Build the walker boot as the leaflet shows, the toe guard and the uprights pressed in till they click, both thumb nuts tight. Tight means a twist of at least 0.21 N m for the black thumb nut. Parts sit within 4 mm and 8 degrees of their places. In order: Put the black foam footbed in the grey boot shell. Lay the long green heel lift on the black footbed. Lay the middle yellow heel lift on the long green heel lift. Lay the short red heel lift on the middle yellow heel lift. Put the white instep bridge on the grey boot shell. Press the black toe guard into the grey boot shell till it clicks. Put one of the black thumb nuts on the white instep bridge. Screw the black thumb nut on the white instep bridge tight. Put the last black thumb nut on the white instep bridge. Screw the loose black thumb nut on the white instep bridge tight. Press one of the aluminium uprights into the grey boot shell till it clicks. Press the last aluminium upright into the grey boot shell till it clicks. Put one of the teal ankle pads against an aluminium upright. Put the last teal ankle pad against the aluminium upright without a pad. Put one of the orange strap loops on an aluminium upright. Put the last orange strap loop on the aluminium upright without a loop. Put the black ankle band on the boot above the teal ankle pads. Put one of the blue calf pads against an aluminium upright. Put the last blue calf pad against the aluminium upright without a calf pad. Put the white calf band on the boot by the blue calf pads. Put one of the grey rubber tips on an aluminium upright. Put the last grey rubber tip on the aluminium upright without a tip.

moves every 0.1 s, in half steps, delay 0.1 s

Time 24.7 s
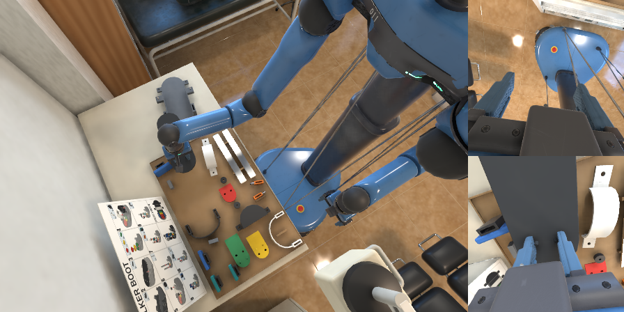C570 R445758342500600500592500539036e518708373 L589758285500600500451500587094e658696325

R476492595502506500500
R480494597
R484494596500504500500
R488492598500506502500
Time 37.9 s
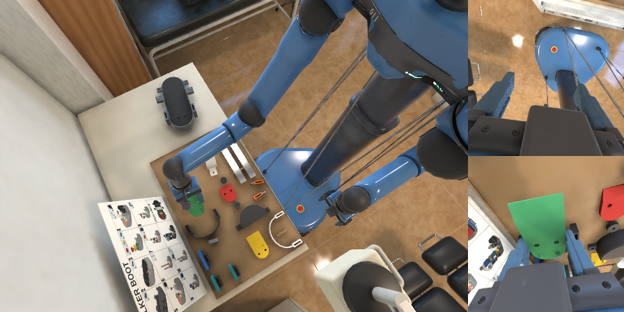C570 R457761297515594468590500543057e515703360 L589758285500600500451500587094e659696325

R441494607502504500500
R447494610502504500500
R454492614500506500500
R460492617500506500500
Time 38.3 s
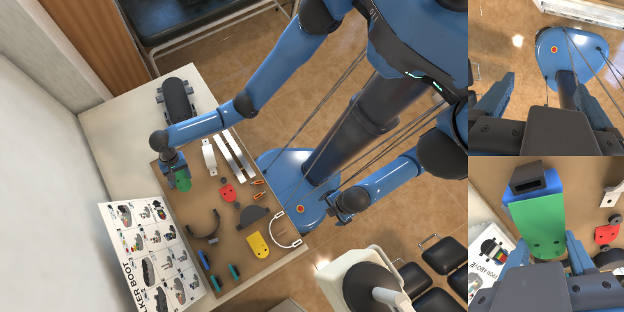C570 R445759321514594468592500540057e511703370 L589758285500600500451500587094e659696325

R466492616502504500500
R472492618502504498500
R479492621500504498500
R485490620498504500500
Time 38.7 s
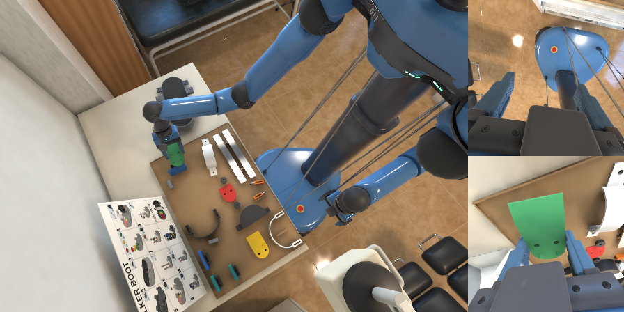C570 R438758348513594468593499537057e509704380 L589758285500600500451500587094e659696325

R493490621500504500500
R501490623500506498500
R507492620498506498500
R511502607498504500500
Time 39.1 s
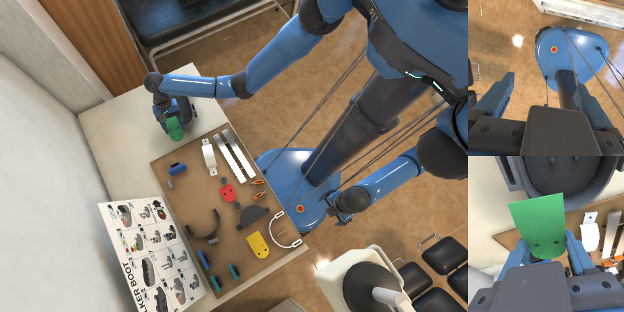C570 R436756375512593465594500533057e509705391 L589758285500600500451500587094e659696325

R512512593
R509530569500502500500
R509544543
R504544520500502500500
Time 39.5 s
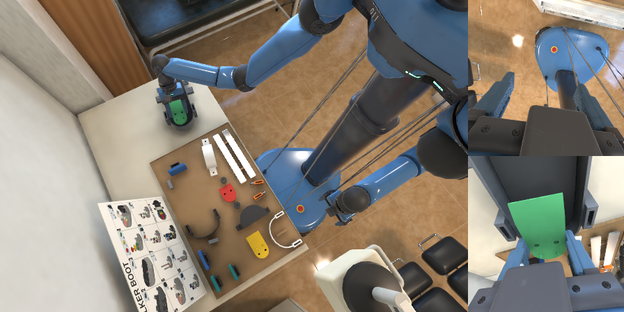C570 R439760393512593464595500531057e510705398 L589758285500600500451500587094e659696325

R501534506
R500518500
hold
hold
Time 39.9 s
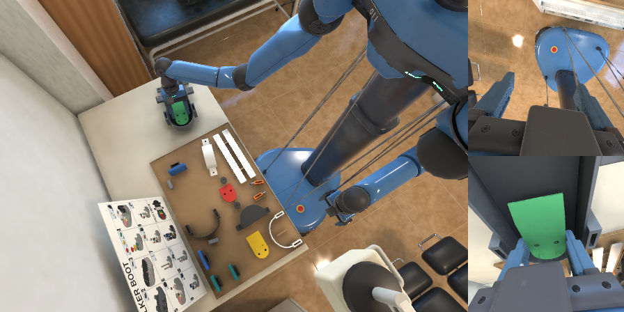C570 R439767395511593464595500530057e511705399 L589758285500600500451500587094e659696325

hold
R500500500
R500504500
R500506500
R500506500
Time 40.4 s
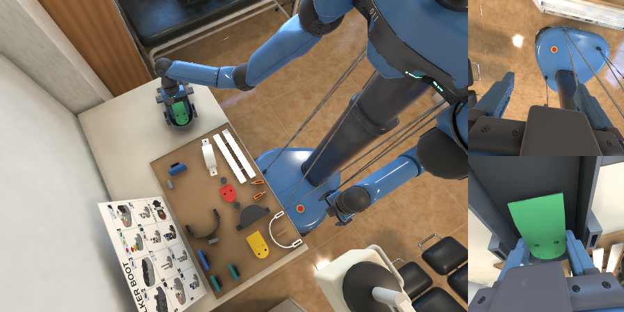C570 R439767395511593464595500530057e511705399 L589758285500600500451500587094e659696325

R500504500
R500506500
R500508500
R498508500
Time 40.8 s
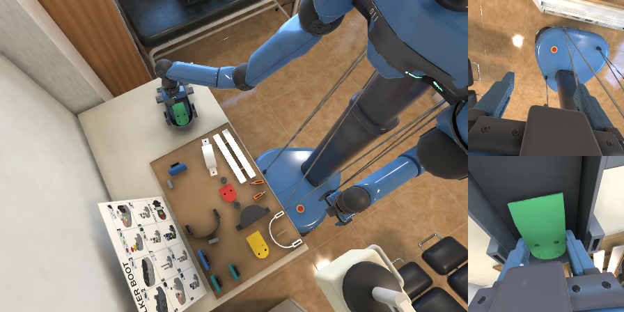C570 R439769395511593464595500530057e510705399 L589758285500600500451500587094e659696325

R500508500
R500508500
R500508500
R500504500
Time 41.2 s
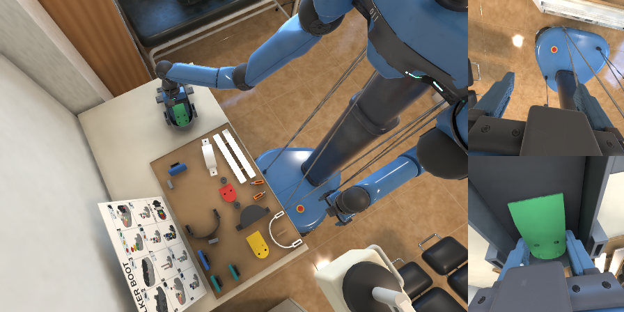C570 R439770395511593464595500530057e510705400 L589758285500600500451500587094e659696325

hold
hold
R500504500498500500514
R500502500498500500509
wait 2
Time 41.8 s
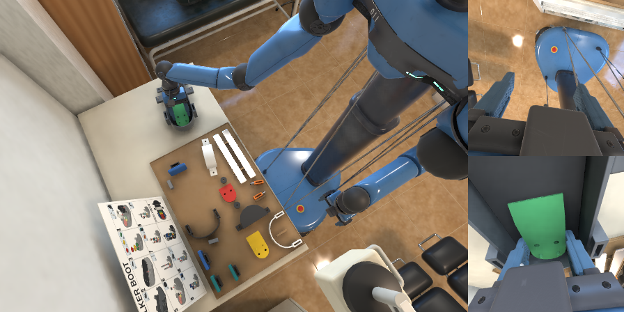C570 R439770395511593464595500530058e510705400 L589758285500600500451500587094e659696325

R500502500
hold
R502498500
R502492500
R500478498
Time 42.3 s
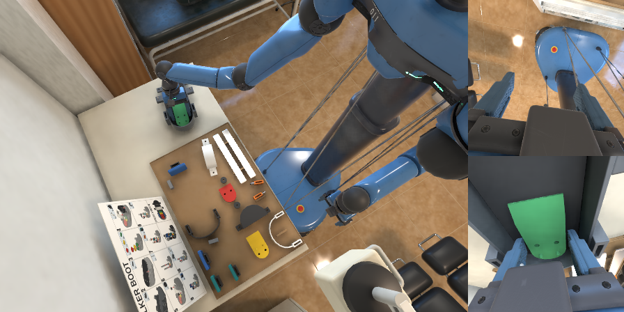C570 R439770395511593464595500530066e510705400 L589758285500600500451500587094e659696325

R499460494
R504452477502500500508
R509456455504498498500
R516468428506496497500
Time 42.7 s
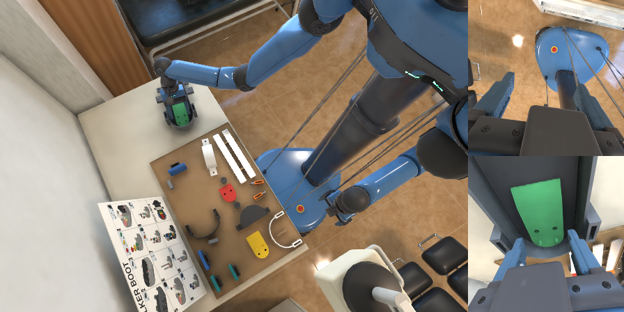C570 R439763393511593464595500530066e511706398 L589758286500600500451500587094e659696325

R522484403506496497500
R532496388506496497500
R540500385506496497500
R548502386506496499500
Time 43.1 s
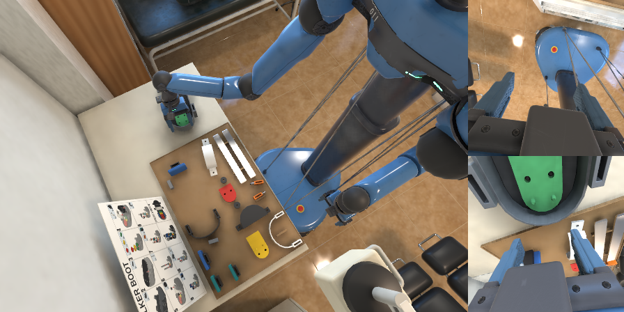C570 R444759373514594469594497533074e516709390 L589758285500600500451500587094e659696325

R555500390506494501500
R563498393506494499500
R572498398506496499500
R574500402504496502500
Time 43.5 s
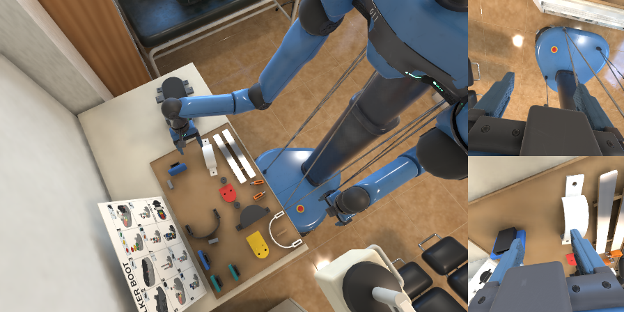C570 R457759348515596475593495536074e525712382 L589758285500600500451500587094e659696325

R574500402502496502500
R568502398502496502500
R557506395502496502500
R549512390502496502500
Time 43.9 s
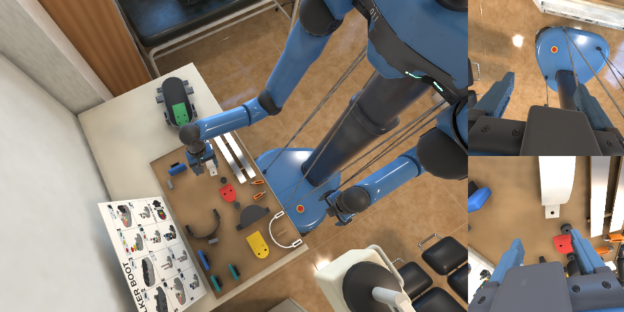C570 R473759326514597479592495539074e533714377 L589758285500600500451500587094e659696325

R542514385502496502500
R544516383500494502500
R552514386500494502500
R561512391500496502500
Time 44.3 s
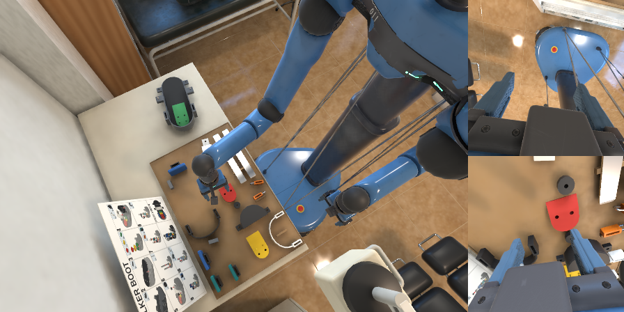C570 R483762301513598482591496542074e532712367 L589758285500600500451500587094e659696325

R567510394498496502500
R574508400498496502500
R580508405498496502500
R585508412496494502500
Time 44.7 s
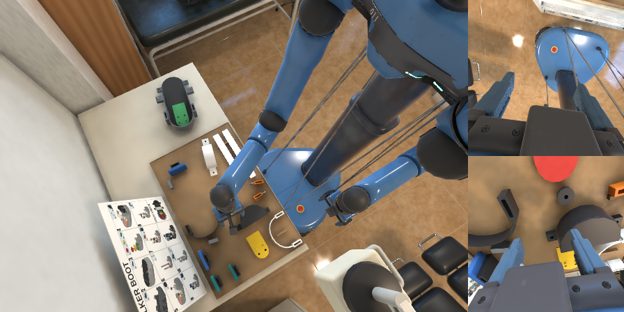C570 R498765277512598483589497545074e534708355 L589758285500600500451500587094e659696325

R586506420496494502500
R574502436498496502500
R554500456
R531500475498498500500
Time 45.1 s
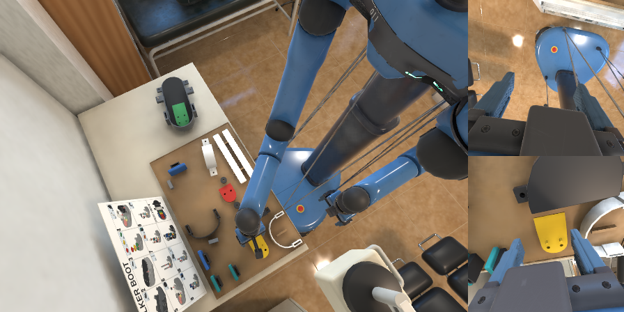C570 R517766260510598483587499549074e538704345 L589758285500600500451500587094e659696325

hold
hold
hold
hold
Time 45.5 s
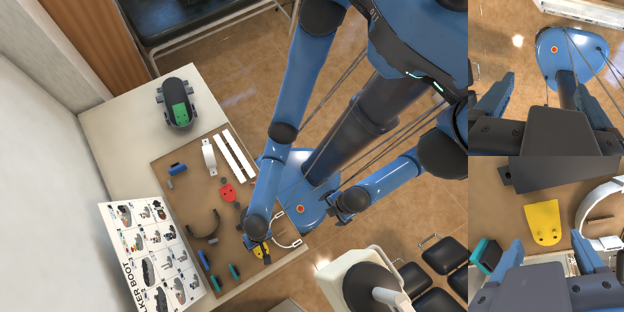C570 R521766257510598482587500549074e540703343 L589758285500600500451500587094e659696325

R500524500
R500546500
R500552500
R500546500
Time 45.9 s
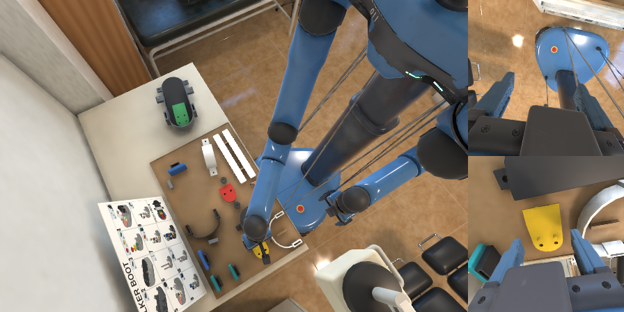C570 R521771257510598482587500549074e539703343 L589758285500600500451500587094e659696325

R500530500
R500514500
hold
hold
